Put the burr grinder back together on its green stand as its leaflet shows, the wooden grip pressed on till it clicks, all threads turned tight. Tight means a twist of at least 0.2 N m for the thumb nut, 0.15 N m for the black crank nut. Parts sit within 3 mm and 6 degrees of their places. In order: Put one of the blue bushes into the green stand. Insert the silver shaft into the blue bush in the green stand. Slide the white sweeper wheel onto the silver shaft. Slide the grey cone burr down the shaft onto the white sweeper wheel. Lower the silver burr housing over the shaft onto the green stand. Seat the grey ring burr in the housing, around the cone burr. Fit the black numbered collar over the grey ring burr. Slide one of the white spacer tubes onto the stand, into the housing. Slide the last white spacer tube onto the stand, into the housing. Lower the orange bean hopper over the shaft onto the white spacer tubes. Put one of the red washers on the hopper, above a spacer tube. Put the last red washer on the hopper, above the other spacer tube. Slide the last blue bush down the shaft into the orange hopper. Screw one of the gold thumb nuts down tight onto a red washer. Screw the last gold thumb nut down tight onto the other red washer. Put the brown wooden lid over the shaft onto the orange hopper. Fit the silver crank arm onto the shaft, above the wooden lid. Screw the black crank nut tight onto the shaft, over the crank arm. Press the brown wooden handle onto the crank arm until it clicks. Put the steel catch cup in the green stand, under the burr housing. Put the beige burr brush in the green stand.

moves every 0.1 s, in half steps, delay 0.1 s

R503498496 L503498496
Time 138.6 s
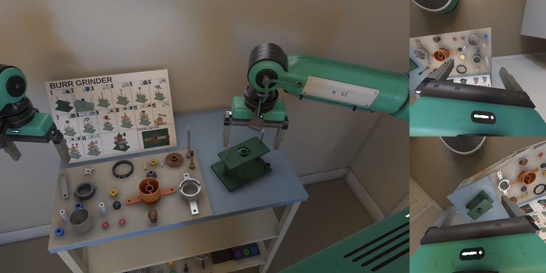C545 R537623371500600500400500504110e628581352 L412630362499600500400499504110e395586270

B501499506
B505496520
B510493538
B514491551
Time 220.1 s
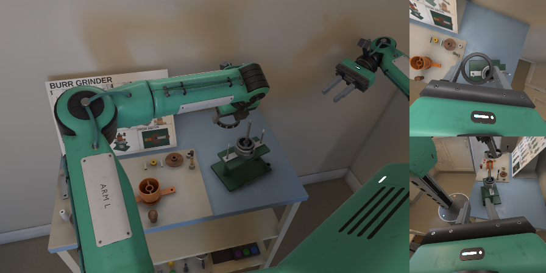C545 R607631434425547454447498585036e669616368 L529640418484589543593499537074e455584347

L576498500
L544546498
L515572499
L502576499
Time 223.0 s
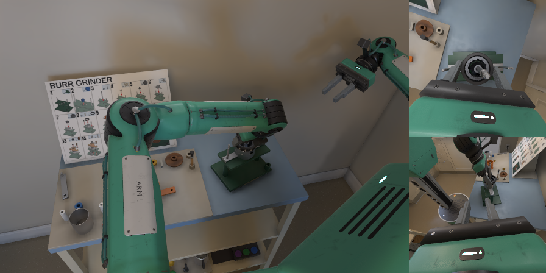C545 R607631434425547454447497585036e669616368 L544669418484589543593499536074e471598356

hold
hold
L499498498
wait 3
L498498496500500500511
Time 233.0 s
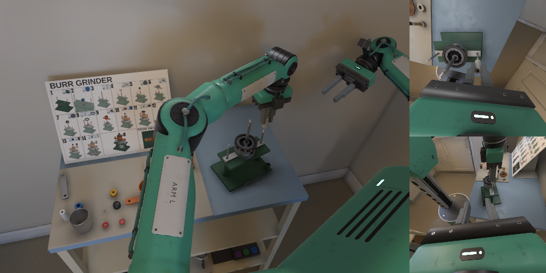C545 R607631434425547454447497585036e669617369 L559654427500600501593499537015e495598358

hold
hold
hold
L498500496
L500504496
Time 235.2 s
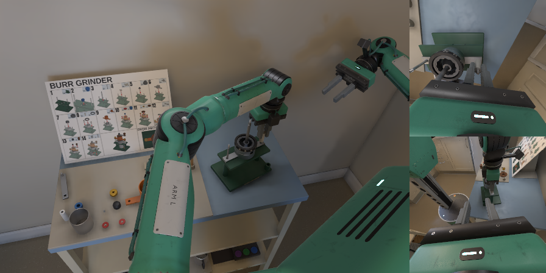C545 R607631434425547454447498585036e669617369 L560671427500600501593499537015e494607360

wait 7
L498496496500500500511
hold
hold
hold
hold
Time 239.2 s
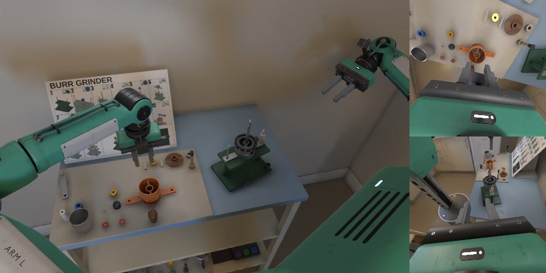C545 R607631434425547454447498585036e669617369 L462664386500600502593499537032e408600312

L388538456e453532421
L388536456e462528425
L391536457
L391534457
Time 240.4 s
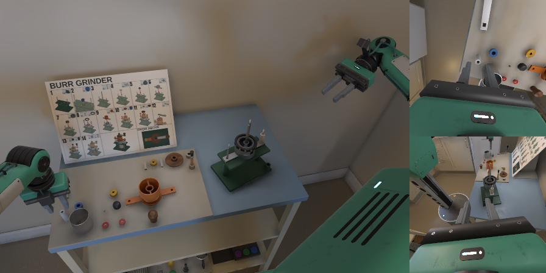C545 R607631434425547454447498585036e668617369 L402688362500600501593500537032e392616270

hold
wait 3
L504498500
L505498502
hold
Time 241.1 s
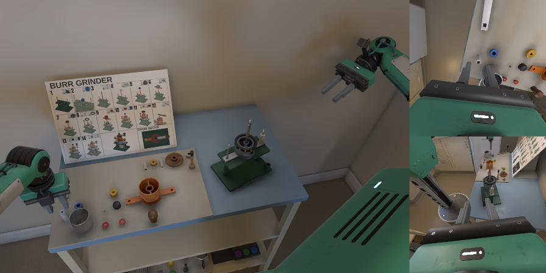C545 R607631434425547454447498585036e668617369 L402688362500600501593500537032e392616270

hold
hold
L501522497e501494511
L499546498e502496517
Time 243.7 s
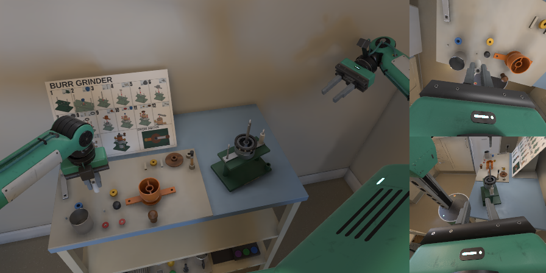C545 R607631434425547454447498585036e669617369 L433672373499600501593500537015e395608286

L614478534e539472586
L612478535
L613476537
L612476535
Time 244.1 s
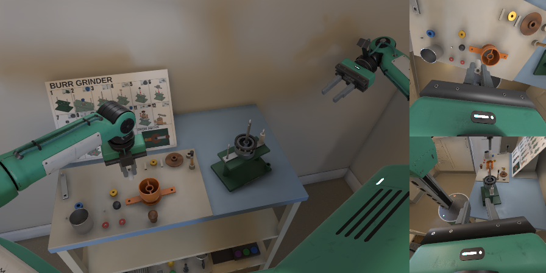C545 R607631434425547454447498585036e669617369 L458667382500600501593500537015e403603304

L612476535e560480584
L612476535e569476584
L612478535e574478579
L612478535e579486577
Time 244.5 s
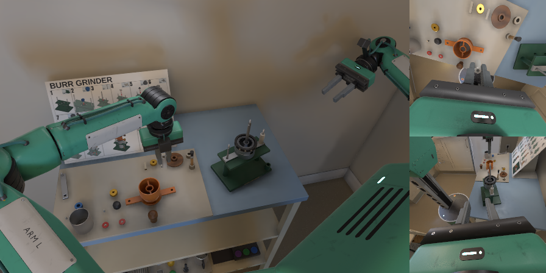C545 R607631434425547454447497585036e669616369 L482663391500600501593500537015e416598322

L613476537e587486575
L612478535e590486567
L611476533e592490561
L608476533e596494557
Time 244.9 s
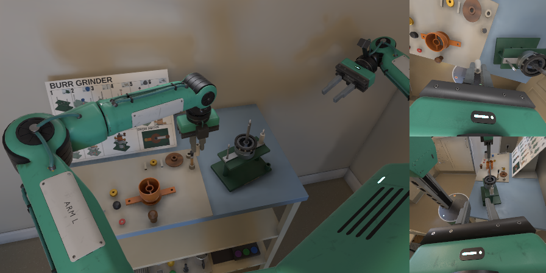C545 R607631434425547454447498585036e669616368 L507658400500600500593500537015e434594338

L601478532e594494549
L581484526e579496536
L556488517
L523494506
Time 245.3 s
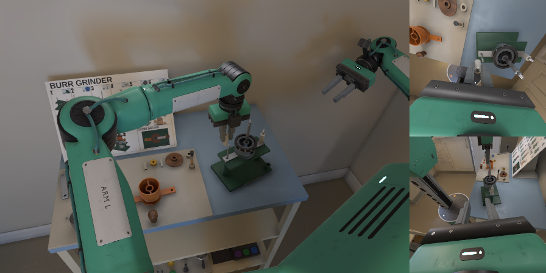C545 R607631434425547454447497585036e669616368 L527654407500600500593500537015e453592348

L504496500
hold
hold
hold
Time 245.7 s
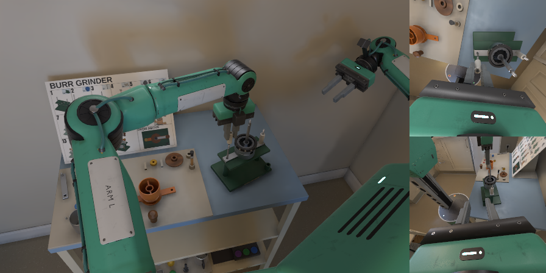C545 R607631434425547454447497585036e669616368 L529654408500600501593499537015e456592350

hold
L496498496
hold
L496498497
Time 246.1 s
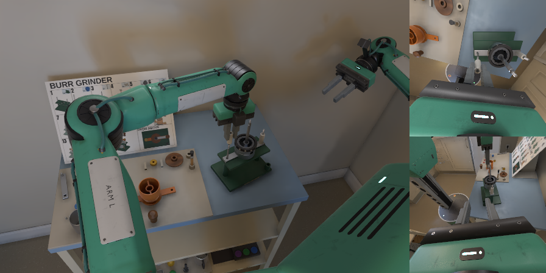C545 R607631434425547454447497585036e669616368 L529654408500600501593499537015e456592350

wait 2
L498500496
L498504496
L497506499
L497508499
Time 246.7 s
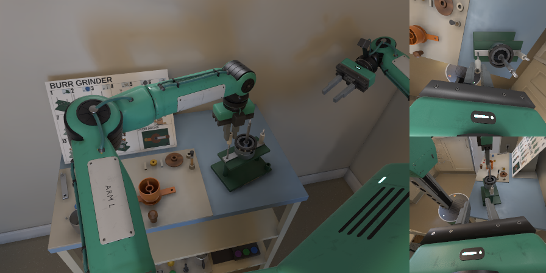C545 R607631434425547454447497585036e669616368 L529654408500600501593499537015e455592350

L499510498
L498510496
L498508496
L498508496
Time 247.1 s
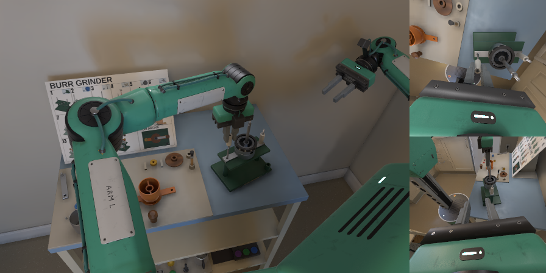C545 R607631434425547454447497585036e669616368 L529657408500600501593499537015e455593350

L498508496
L498504496
hold
hold
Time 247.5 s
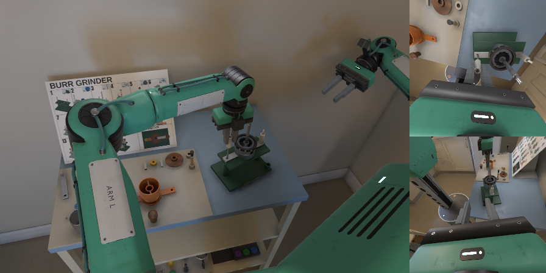C545 R607631434425547454447497585036e669616368 L529658408500600501593499537015e455594350

L498522496
L498544496
L496554497e505526509
L496552497
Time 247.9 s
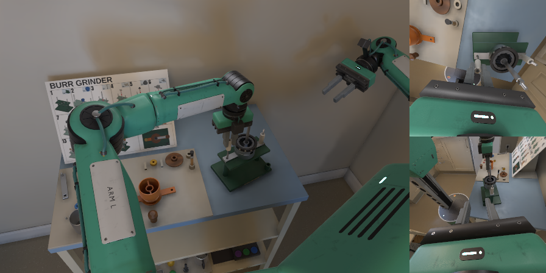C545 R607631434425547454447497585036e669616368 L529663408500600501593499537015e455597351

L498538496
L498524496
L496510497
hold
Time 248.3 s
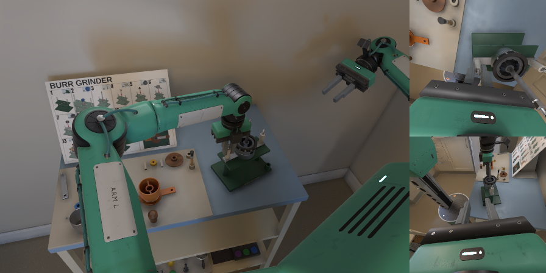C545 R607631434425547454447497585036e669616368 L529672408500600501593499537015e455601352

hold
hold
L498498496500500500511
hold
hold
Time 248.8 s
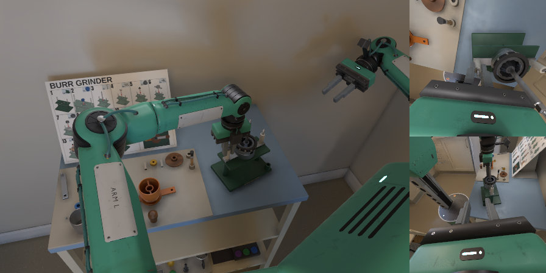C545 R607631434425547454447497585036e669616368 L529673408500600501593499537015e455601352

hold
L499486498
L499466498
L499448498
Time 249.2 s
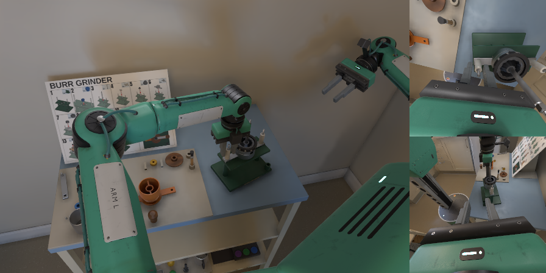C545 R607631434425547454447497585036e669616368 L529672408500600501593499537026e455601352

L499438498e506470495
L477452489e487474488
L438482475e447492475
L404510466500500500540e419506465
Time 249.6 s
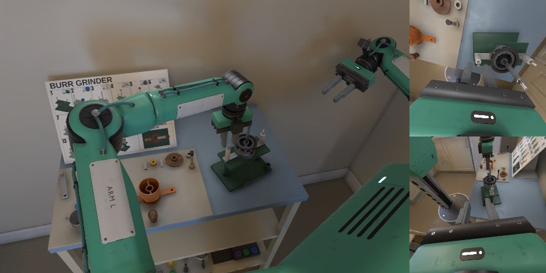C545 R607631434425547454447497585036e669616368 L527661407500600501593500537026e454595350

L389526462500502500540e410514456
L385534459500502500540e409520449
L385538459500502500536e410522442
L388538460e418524441
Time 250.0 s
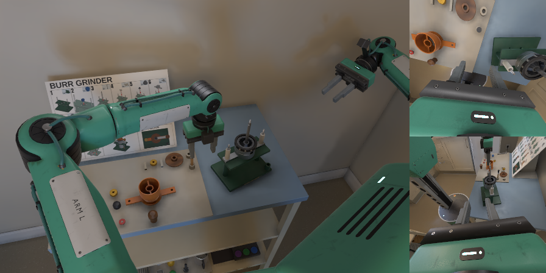C545 R607631434425547454447498585036e669616369 L505666399500600501593499536066e434597339

L384538458e420528435
L385538459e425528431
L388540460500502500500e433528431
L407542467e448528441
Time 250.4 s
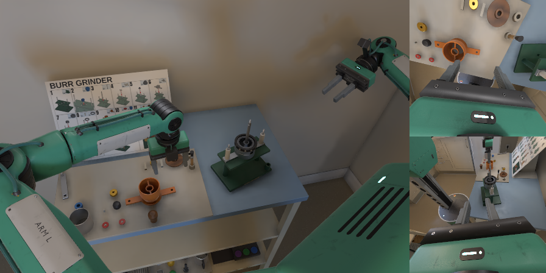C545 R607631434425547454447497585036e669616368 L480674390500600502594499535083e416602324

L439540477e471520465
L471530488e489514488
L488512495498500501500
hold
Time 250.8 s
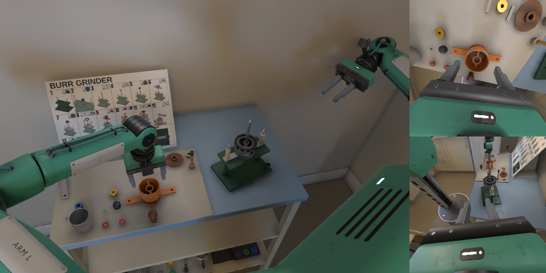C545 R607631434425547454447498585036e669616369 L466683385500600502594499535083e408607314

hold
L501498497
hold
hold
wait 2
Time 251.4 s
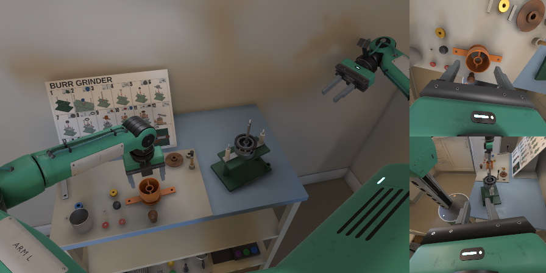C545 R607631434425547454447497585036e669616369 L465683385500600501594500535083e408607314

L501524497500502500500
L501548497
L499552498
L499540498
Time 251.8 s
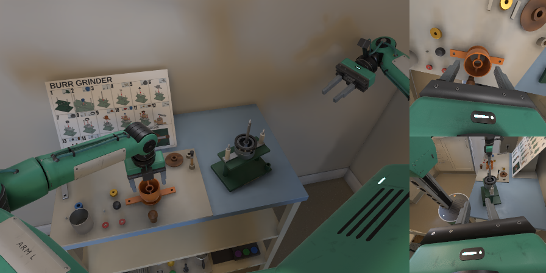C545 R607631434425547454447497585036e669616369 L466690385500600501594500534083e408609315

L501522497
L499504498502500499500
hold
L499498498500500500460
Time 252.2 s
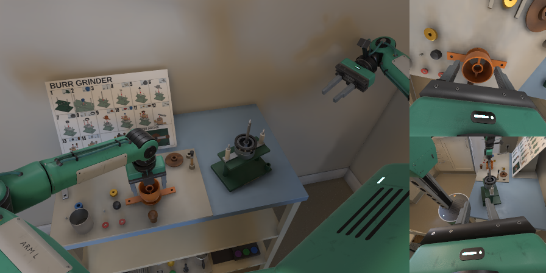C545 R607631434425547454447497585036e669616369 L466694385500600501594499534083e408612316

L499500498500500500460
L499500498500500500460
L501498497500500500490
L499498498500500500490
L499498498500500500490
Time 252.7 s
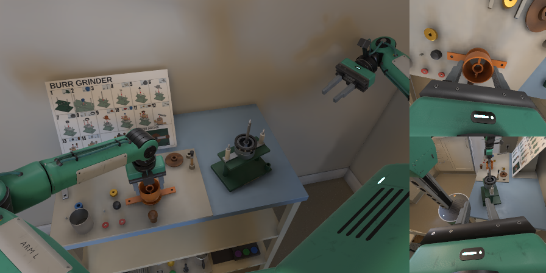C545 R607631434425547454447497585036e669616369 L466694385500600501594499534067e408612316

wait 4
L500478496
L500452496e501476497
L499420498e502460495
L502396499
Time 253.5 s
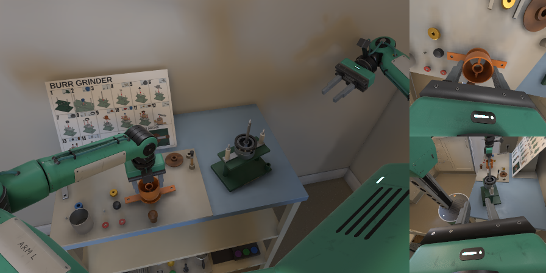C545 R607631434425547454447498585036e669616369 L465690385500600501594499534067e408610315

L510382502
L521378505500498500500
L540384513500496500500e531448525
L560392521500496500500e545444540
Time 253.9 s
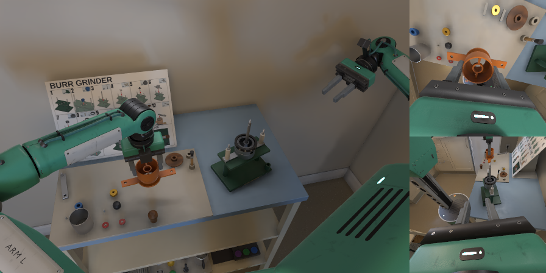C545 R607631434425547454447497585036e669616369 L467666385500600501594499534067e408600313

L577408528500494500500e556452552
L591424533500494500500e567460560
L599438535500492500500e578464566
L605444539502492499500e587464566
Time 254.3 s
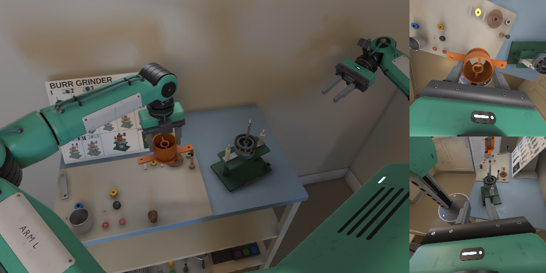C545 R607631434425547454447497585036e669616369 L483645392500600501592499538067e420589323

L606454541502492499500e591472564
L610458541502492499500e599478562
L608462540502492499500e602480556
L608460540502492499500e607484551
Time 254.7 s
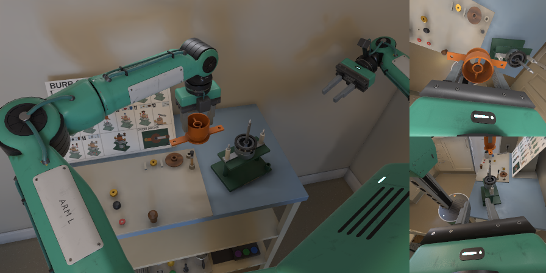C545 R607631434425547454447497585036e669616368 L507635402501600501590499544067e439582337

L608460540502492499500e611488547
L608464540500492500500e619492541
L606482541502492499500e620502538
L594506535503492501500e607516531
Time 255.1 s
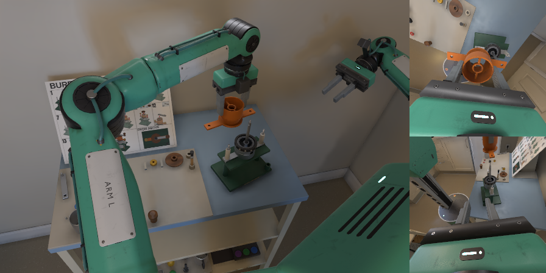C545 R607631434425547454447497585036e669616368 L531627412501600500587499549067e463578347

L555540519e562530525
L516566505502498499500e514536518
L494576501e495540516
L492572497e493538513
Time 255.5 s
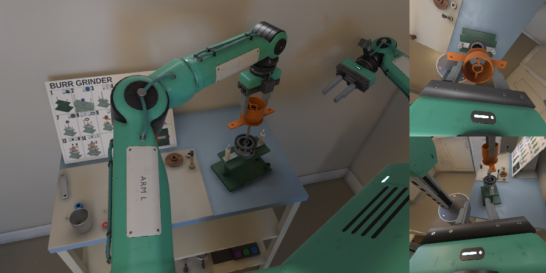C545 R607631434425547454447497585036e669616368 L545635417500600501585499553067e476583352

L498564496e499534512
L501550497e500528509
L500528496
hold
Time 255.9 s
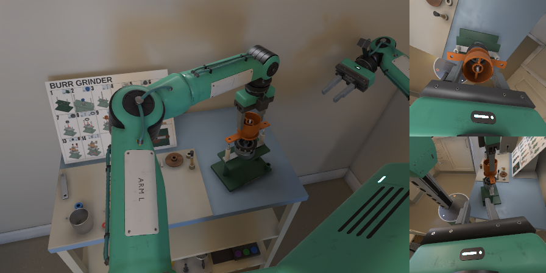C545 R607631434425547454447497585036e669616368 L545649418501600501585499553067e475589354

hold
L496496497
hold
hold
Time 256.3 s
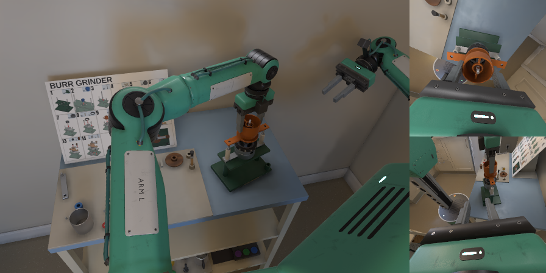C545 R607631434425547454447497585036e669616368 L544651417501600501585499553067e474590355

hold
L496496497
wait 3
L498500496
L498504496
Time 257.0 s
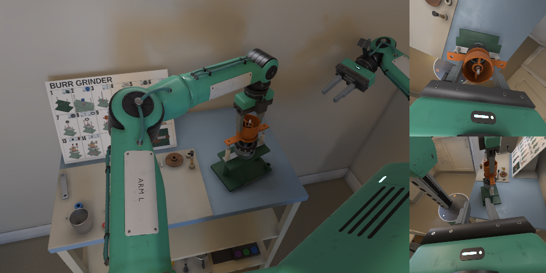C545 R607631434425547454447497585036e669616368 L544651418501600501585499553067e474590355

L500506496500502500500
L500506496
L498508496
L498508496
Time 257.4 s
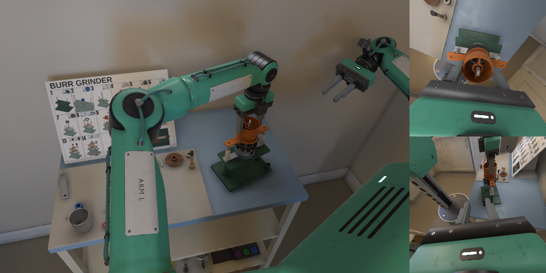C545 R607631434425547454447497585036e669616368 L544653417500600501585499552067e474591355

L498508496
L498508496
L498508496
L498506496
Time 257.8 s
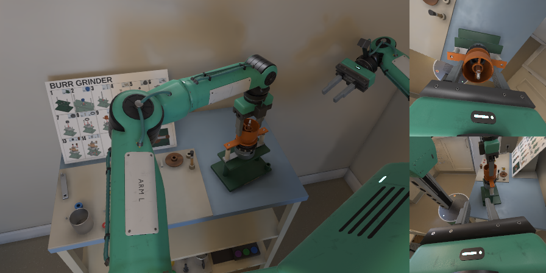C545 R607631434425547454447497585036e669616368 L544655417501600501585499552067e474592355

L498506496
L498508496
L496508497
L496508496
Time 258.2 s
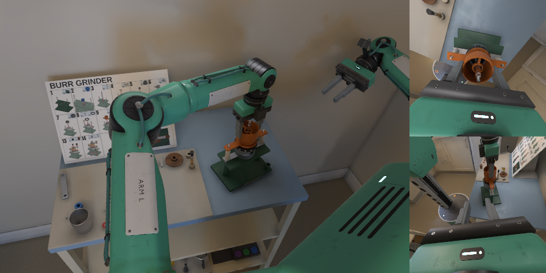C545 R607631434425547454447497585036e669616368 L544657417501600501585499552067e473593355

L496504496
hold
hold
L498496496500500500500
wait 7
L498498496500500500510
hold
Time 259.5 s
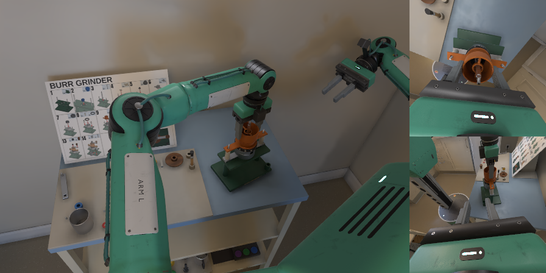C545 R607631434425547454447497585036e669616368 L544658417501600502585499552067e473594356

hold
hold
L499494498
L496476497
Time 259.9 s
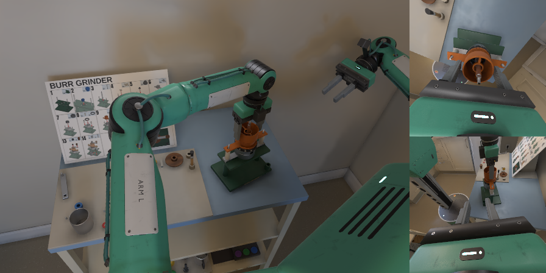C545 R607631434425547454447497585036e669616368 L544658417501600501585499552077e473594356

L496454496
L495432494
L487420491e501464488
L459422476e469458480
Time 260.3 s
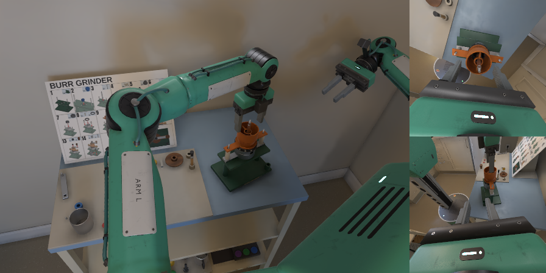C545 R607631434425547454447497585036e669616368 L544647417501600502585499552077e473591354

L430438459498500501460e435466473
L408486448498502501460e409490470
L400532443500502500469e396512467
L399558441e394526464
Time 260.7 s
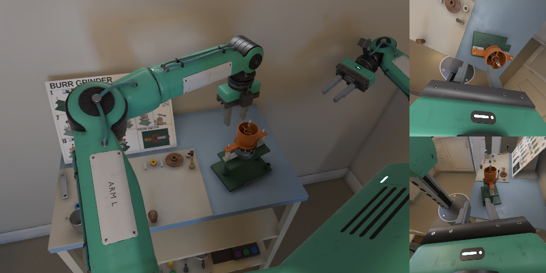C545 R607631434425547454447497585036e669616368 L528639408500600502586499551037e459583348

L401564442e400530461
L404564443497502499500e407532458
L404562443e414532454
L401564442e415534447
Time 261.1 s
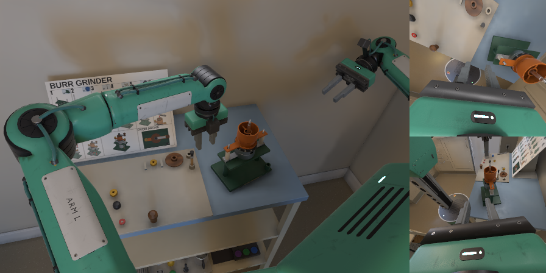C545 R607631434425547454447497585036e669616368 L507653396501600501586499551036e437588338

L401564442e419536442
L402562444500502500500e424538438
L402562444e425542432
L405562445e433538431
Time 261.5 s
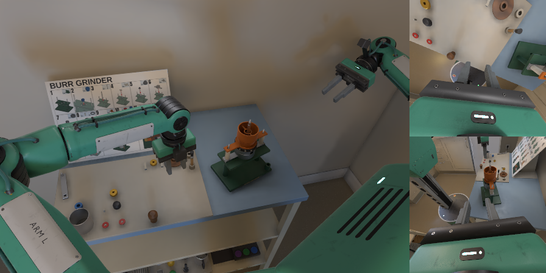C545 R607631434425547454447498585036e669617369 L486668383501600502587498550036e418596324

L402564444e437538424
L402562444e441540420
L404562443500502500500e450538420
L405560445
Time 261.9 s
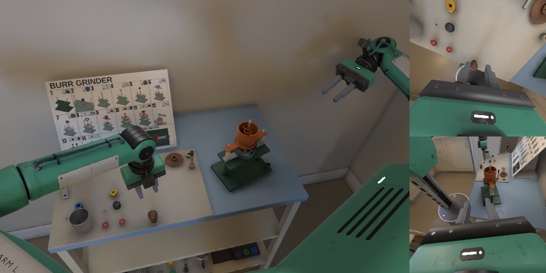C545 R607631434425547454447497585036e669616369 L465682371501600502587499550036e404604306

L411558449
L430546459
L455528473
L478514487
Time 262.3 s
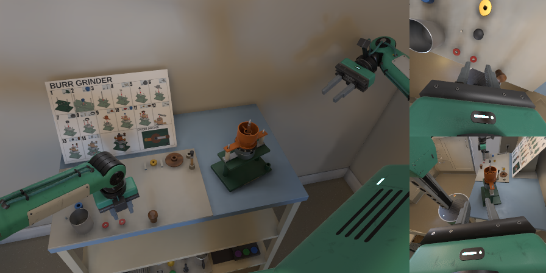C545 R607631434425547454447497585036e669616369 L448693361501600502587498549036e396612289

hold
hold
hold
hold
hold
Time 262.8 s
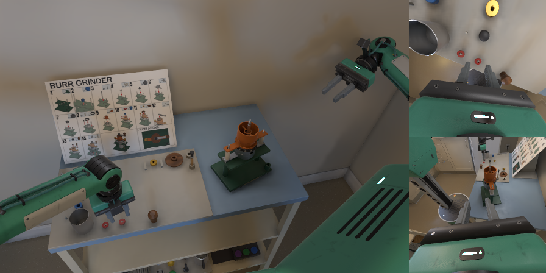C545 R607631434425547454447498585036e669616369 L446694360501600502587499549036e395613286

L501498497500502500500
L504498498
hold
hold
